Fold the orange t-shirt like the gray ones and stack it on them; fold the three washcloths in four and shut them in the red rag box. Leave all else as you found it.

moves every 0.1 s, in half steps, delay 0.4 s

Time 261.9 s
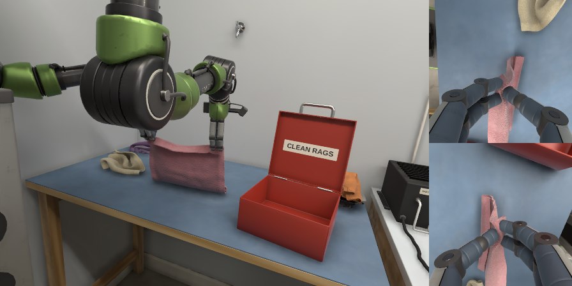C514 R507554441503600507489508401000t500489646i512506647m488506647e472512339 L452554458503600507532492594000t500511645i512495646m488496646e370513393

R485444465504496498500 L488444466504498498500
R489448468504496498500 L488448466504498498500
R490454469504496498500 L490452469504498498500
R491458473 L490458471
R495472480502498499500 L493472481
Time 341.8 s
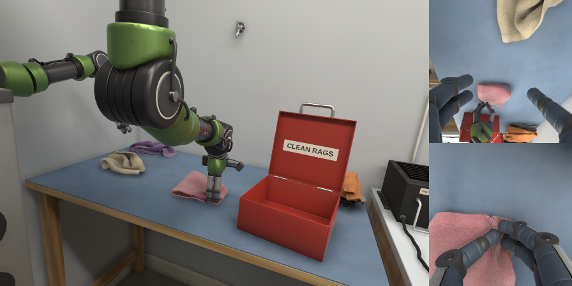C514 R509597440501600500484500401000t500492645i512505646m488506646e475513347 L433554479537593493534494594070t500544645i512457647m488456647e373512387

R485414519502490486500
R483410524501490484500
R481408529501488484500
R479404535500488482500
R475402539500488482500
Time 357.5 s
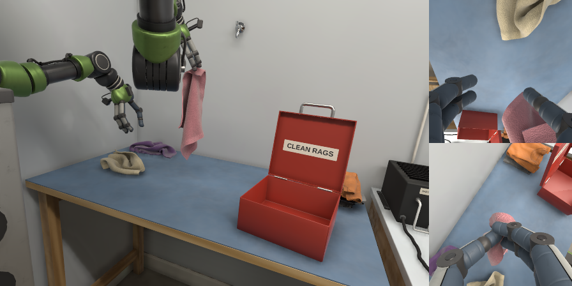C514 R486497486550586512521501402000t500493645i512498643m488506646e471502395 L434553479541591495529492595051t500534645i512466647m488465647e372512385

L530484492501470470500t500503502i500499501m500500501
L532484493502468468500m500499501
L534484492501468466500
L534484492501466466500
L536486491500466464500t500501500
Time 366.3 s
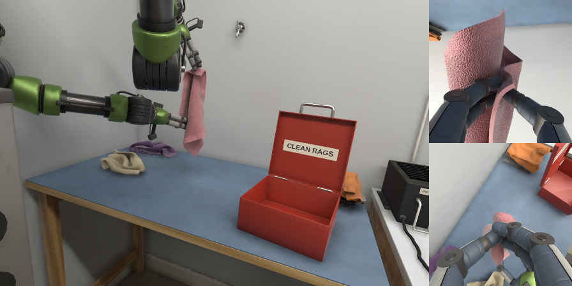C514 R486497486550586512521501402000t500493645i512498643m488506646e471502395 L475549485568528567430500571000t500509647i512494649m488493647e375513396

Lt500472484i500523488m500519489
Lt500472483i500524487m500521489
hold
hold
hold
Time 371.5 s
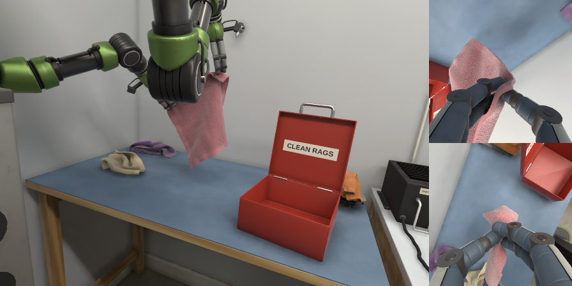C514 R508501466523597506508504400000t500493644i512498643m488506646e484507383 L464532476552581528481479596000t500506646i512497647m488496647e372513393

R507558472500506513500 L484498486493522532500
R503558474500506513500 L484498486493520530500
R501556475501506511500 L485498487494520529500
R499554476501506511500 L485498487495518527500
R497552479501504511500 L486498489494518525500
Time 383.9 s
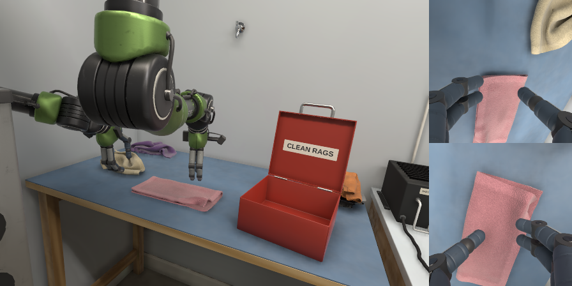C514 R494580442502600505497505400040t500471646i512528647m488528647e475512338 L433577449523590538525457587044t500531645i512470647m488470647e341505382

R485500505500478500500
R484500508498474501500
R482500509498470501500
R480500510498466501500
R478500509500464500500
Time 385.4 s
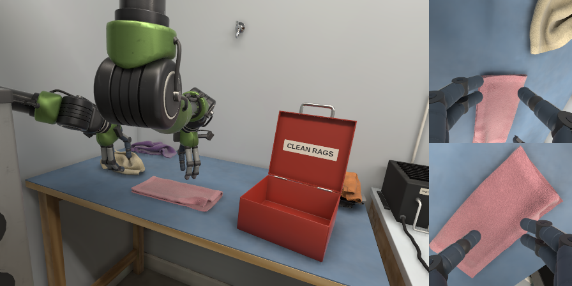C514 R484581447501600502551502414051t500465646i512534647m488533647e477513347 L433577449523590538525457587044t500531645i512470647m488470647e341505382

R475526512498454501500
R477536511498456501500
R480540510497460499500
R487542504497466499500
R492540502500474500500
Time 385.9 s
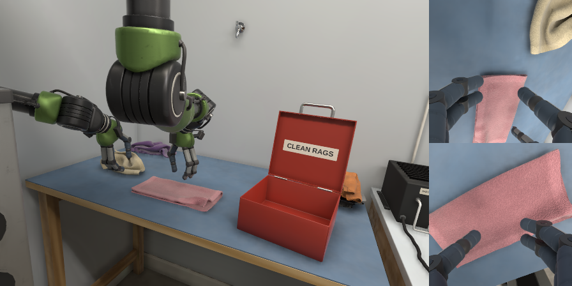C514 R479583449500600501576501435051t500465646i512534647m488533647e478513354 L433577449523590538525457587044t500531645i512470647m488470647e341505382

R496540500500482500500
R497538499500488500500
R499538498500492500500
R499532498
R499522498
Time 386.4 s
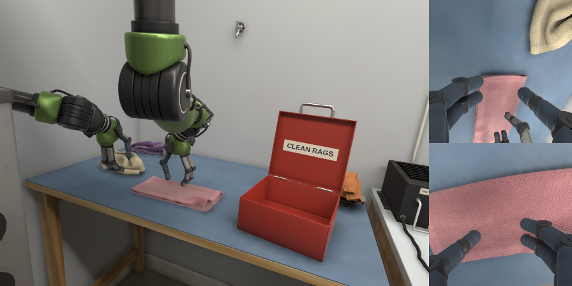C514 R476592451500600500590500456051t500465646i512534647m488533647e479512361 L433577449523590538525457587044t500531645i512470647m488470647e341505382

hold
hold
R501502497
Rt500499500m500501500
hold
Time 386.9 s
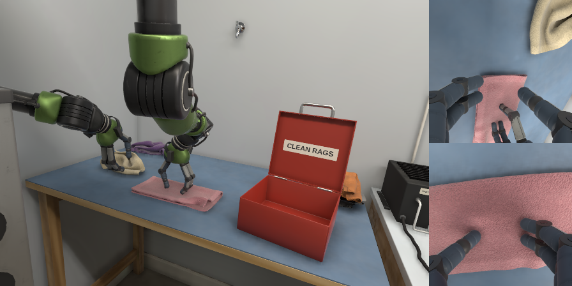C514 R476598451500600500592500460051t500465646i512534647m488533647e479512364 L433577449523590538525457587044t500531645i512470647m488470647e341505382

Rt500504500i500496500m500496500
Rt500505500i500495500m500495500
Rt500505500
Rt500506500i500495500m500495500
Rt500506500i500495500m500495500
Rt500506500i500495500m500495500
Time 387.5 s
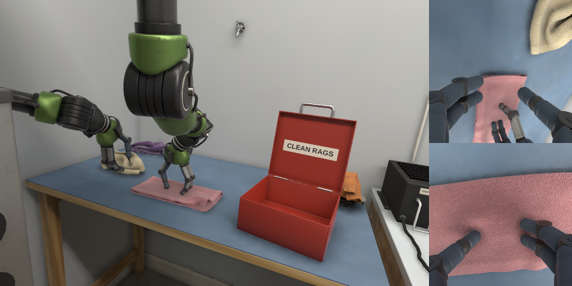C514 R476598451500600500592500460048t500467646i512532646m488532647e479512364 L433577449523590538525457587044t500531645i512470647m488470647e341505382

Rt500506500i500495500m500495500
Rt500506500i500495500m500495500
Rt500506500i500495500m500495500
Rt500506500i500495500m500495500
Rt500506500i500495500m500495500
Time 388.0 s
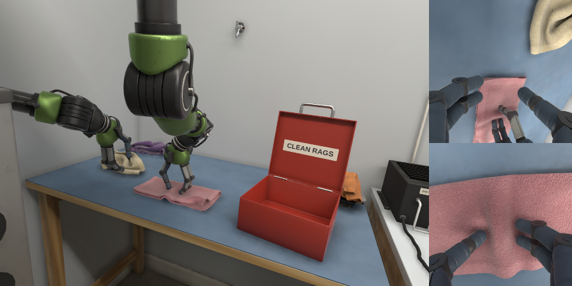C514 R476598451500600500592500460035t500474646i512526647m488526646e479512364 L433577449523590538525457587044t500531645i512470647m488470647e341505382

Rt500506500i500495500m500495500
Rt500506499i500495500m500495500
Rt500506499i500495500m500495500
Rt500506500i500495500m500495500
Rt500505500i500495500m500495500
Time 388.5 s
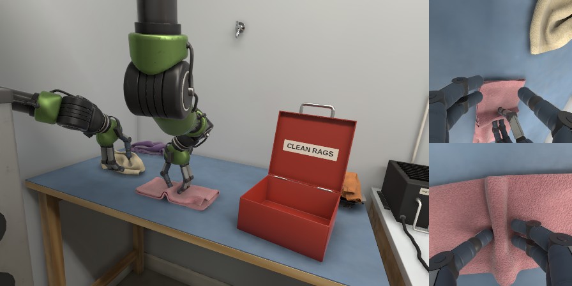C514 R476598451500600500592500460021t500482646i512520647m488520647e479512364 L433577449523590538525457587044t500531645i512470647m488470647e341505382

Rt500505500i500494500m500494500
Rt500506500i500494500m500494500
Rt500502499i500493499m500493499
Rt500501499i500492499m500493499
Ri500497499m500492499
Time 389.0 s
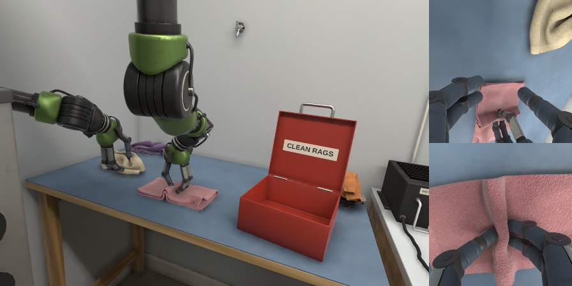C514 R476598451500600500592500460011t500488646i512516647m488515647e479512364 L433577449523590538525457587044t500531645i512470647m488470647e341505382

hold
Rt500506498i500493498m500495498
Rt500516493i500486495m500488494
Rt500524487i500479491m500481490
Rt500526485i500478489m500479489
Rm500480490
hold
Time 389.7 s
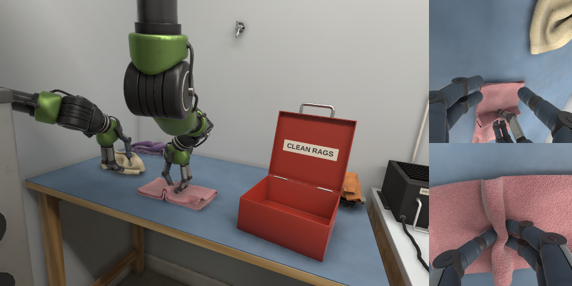C514 R476598451500600500592500460007t500488646i512512647m488511647e479512364 L433577449523590538525457587044t500531645i512470647m488470647e341505382

Ri500480491
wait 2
R498490496
R498476496
R499462498
R499454498
R499446498
R499440498
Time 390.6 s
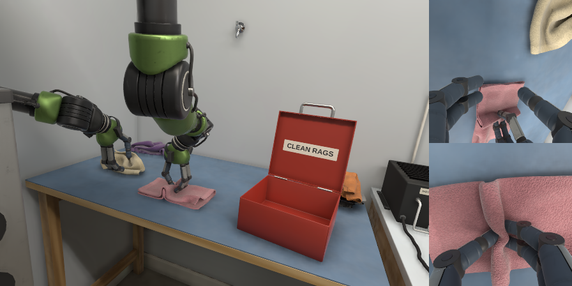C514 R476597451500600500592500460003t500490645i512510646m488510646e479512364 L433577449523590538525457587044t500531645i512470647m488470647e341505382

R501436497
R501432497
R503426496
R505420496
R506420495
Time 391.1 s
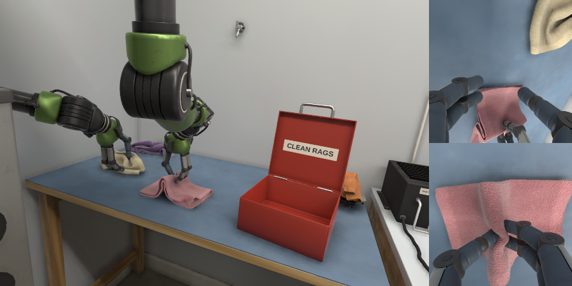C514 R476586451500600500592500460003t500490645i512510646m488510646e479512361 L433577449523590538525457587044t500531645i512470647m488470647e341505382

R510424493
R519430489500502500500
R532438484502506499500
R549448478504508498500
R562456472505510497500
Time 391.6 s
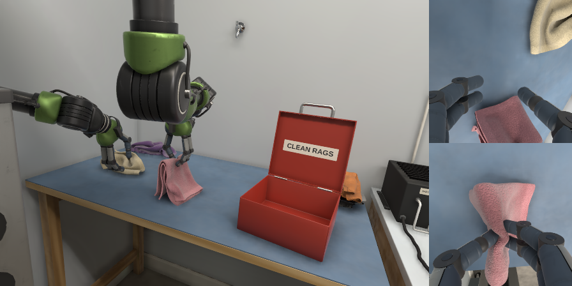C514 R477571451500600500592500460003t500490645i512510646m488510646e479513358 L433577449523590538525457587044t500531645i512470647m488470647e341505382

R568470471505510497500
R568482471504510498500
R567492472504510498500
R566498475
R563498478504506498500
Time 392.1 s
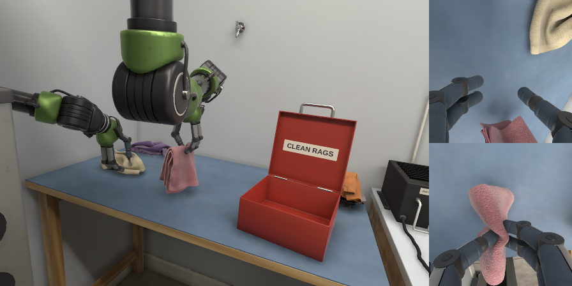C514 R486561447501600503589500455003t500490645i512510646m488510646e478513355 L433577449523590538525457587044t500531645i512470647m488470647e341505382

R559500480502506499500
R557500481502506499500
R554500483502506499500
R550498484
R544498485502504499500
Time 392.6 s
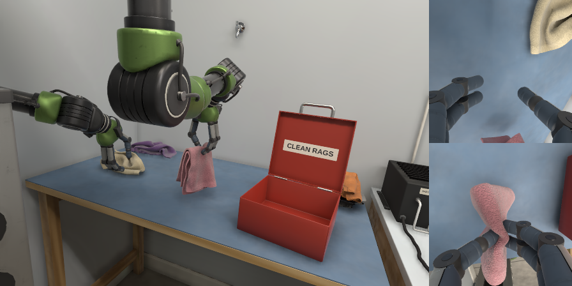C514 R500560442502600505587501451003t500490645i512510646m488510646e478513353 L433577449523590538525457587044t500531645i512470647m488470647e341505382

R531498490
hold
hold
hold
hold
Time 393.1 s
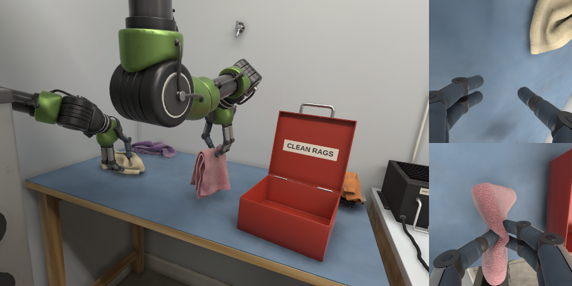C514 R509560439502600506585501448002t500490645i512510646m488510646e479513354 L433577449523590538525457587044t500531645i512470647m488470647e341505382

hold
hold
hold
hold
hold
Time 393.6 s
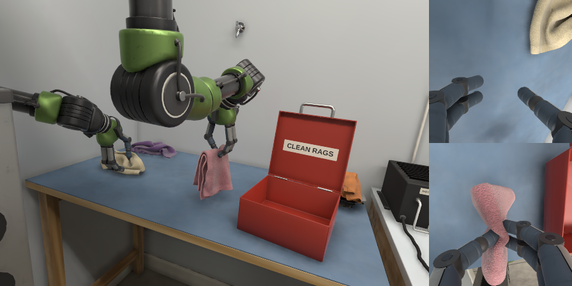C514 R510560439502600506585501448002t500490645i512510646m488510646e479513354 L433577449523590538525457587044t500531645i512470647m488470647e341505382

hold
hold
hold
hold
hold
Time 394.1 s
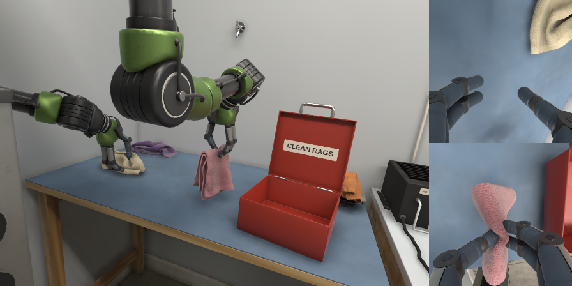C514 R510560439502600506585501448002t500490645i512510646m488510646e479513354 L433577449523590538525457587044t500531645i512470647m488470647e341505382

hold
hold
hold
hold
hold
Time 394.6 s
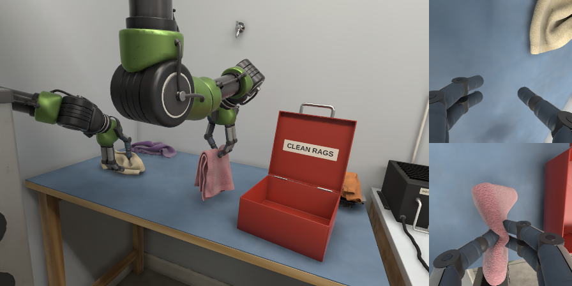C514 R510560439502600506585501448002t500490645i512510646m488510646e479513354 L433577449523590538525457587044t500531645i512470647m488470647e341505382

hold
hold
hold
hold
hold
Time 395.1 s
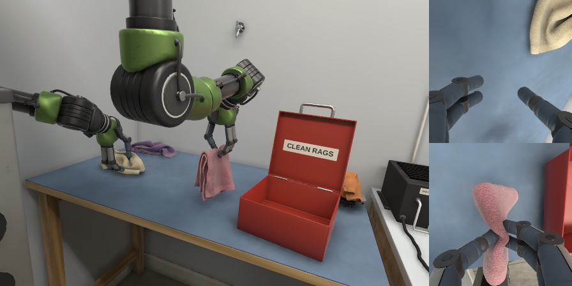C514 R510560439502600506585501448002t500490645i512510646m488510646e479513354 L433577449523590538525457587044t500531645i512470647m488470647e341505382

hold
hold
hold
hold
hold
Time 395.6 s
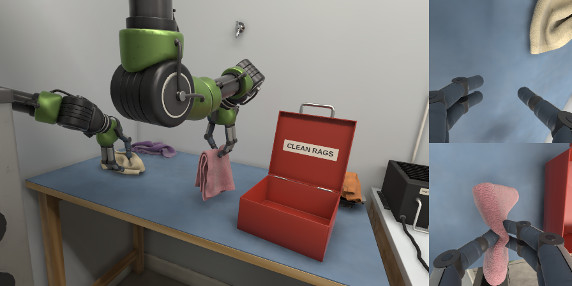C514 R510560439502600506585501448002t500490645i512510646m488510646e479513354 L433577449523590538525457587044t500531645i512470647m488470647e341505382

hold
hold
hold
hold
hold
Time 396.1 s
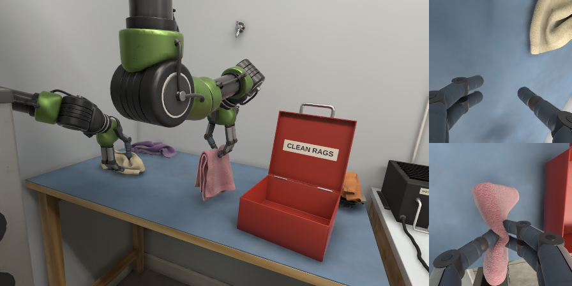C514 R510560439502600506585501448002t500490645i512510646m488510646e479513354 L433577449523590538525457587044t500531645i512470647m488470647e341505382

hold
hold
hold
hold
hold
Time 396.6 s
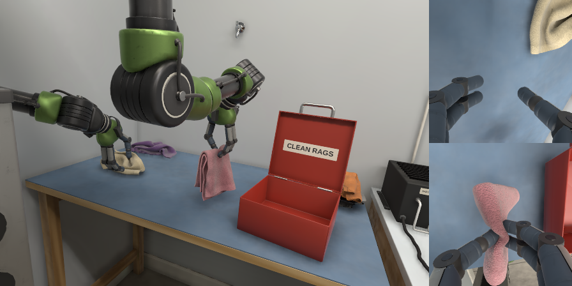C514 R510560439502600506585501448002t500490645i512510646m488510646e479513354 L433577449523590538525457587044t500531645i512470647m488470647e341505382

hold
hold
hold
hold
hold
hold
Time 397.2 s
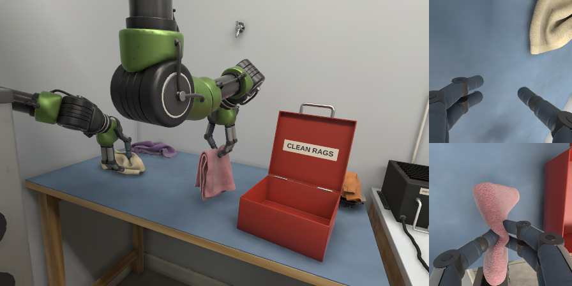C514 R510560439502600506585501448002t500490645i512510646m488510646e479513354 L433577449523590538525457587044t500531645i512470647m488470647e341505382

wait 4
R514504489
R532510478
R552518466
R566520457502500499500
R578520451
R585518446504500498500
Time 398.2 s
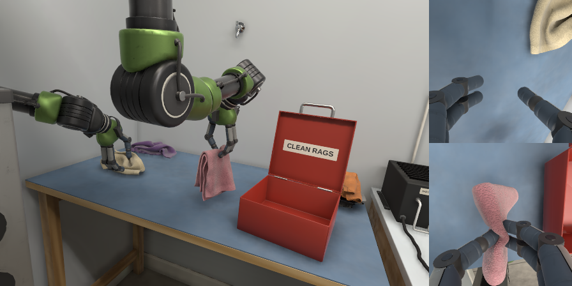C514 R512561438502600506585501448002t500490645i512510646m488510646e479513354 L433577449523590538525457587044t500531645i512470647m488470647e341505382

R588516444505500496500
R587512442505500497500
R586512443
R585516446503500501500
R582522449502500504500
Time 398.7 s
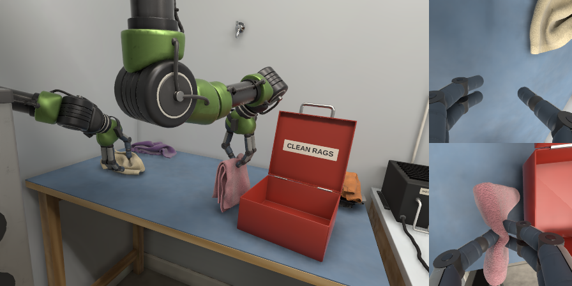C514 R527565429503600508585502448002t500490645i512510646m488510646e480513354 L433577449523590538525457587044t500531645i512470647m488470647e341505382

R577532452503500505500
R569542455502500508500
R560550460500500509500
R552556466499500512500
R546560471499498512500
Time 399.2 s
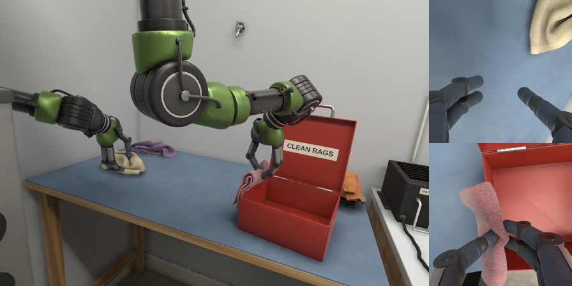C514 R544569419501599511585504448002t500490644i512510646m488510646e486512357 L433577449523590538525457587044t500531645i512470647m488470647e341505382

R539562474500498513500
R535562476500500513500
R533560477500500513500
R532554478497500512500
R530546479497500512500
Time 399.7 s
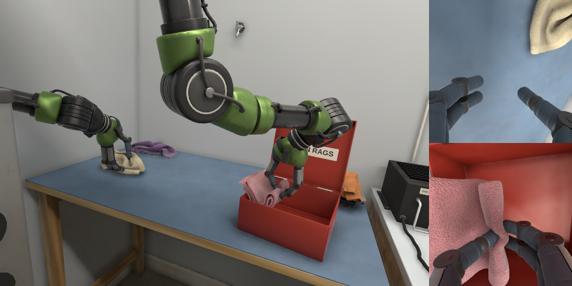C514 R555581412493599511585511449002t500490645i512510646m488510646e497510361 L433577449523590538525457587044t500531645i512470647m488470647e341505382

R531538481498500510500
R527528482497500508500
R523518484497500508500
R514510489t500524487
hold
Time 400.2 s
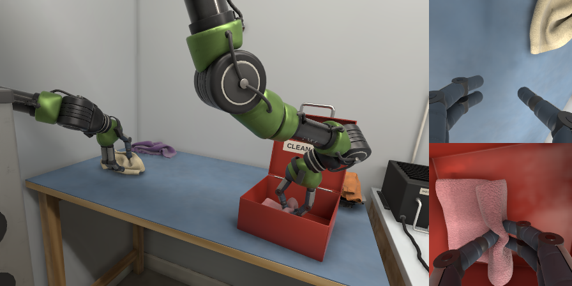C514 R561592408484598510584518449002t500490645i512509646m488509646e511506365 L433577449523590538525457587044t500531645i512470647m488470647e341505382

hold
hold
hold
hold
hold
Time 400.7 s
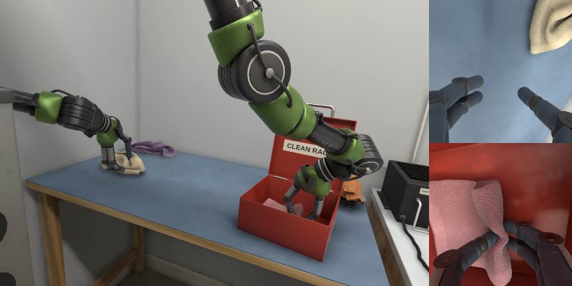C514 R565594406481598508583521449002t500490645i512509646m488509646e519502366 L433577449523590538525457587044t500531645i512470647m488470647e341505382

hold
R498496501
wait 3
R499500498498500496500t500523487i500482491m500481491
R503500496497500493500t500515492i500488494m500488494
R504502494494500487500t500500498i500502498m500502498
R504502494495500485500t500488500i500511500m500511500
R504500494494500483500t500486501i500512500m500512500
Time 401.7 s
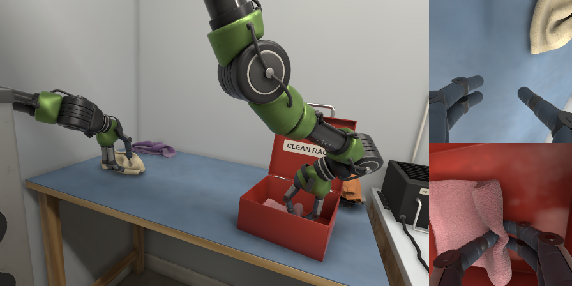C514 R565594406481598508583520449002t500490645i512509646m488509646e518502366 L433577449523590538525457587044t500531645i512470647m488470647e341505382

R505498496494500483500t500486502i500512501m500512501
R503498496493500486500i500506501m500505501
R503498496i500501501
R501496497497500495500i500499500m500499500
R501492497
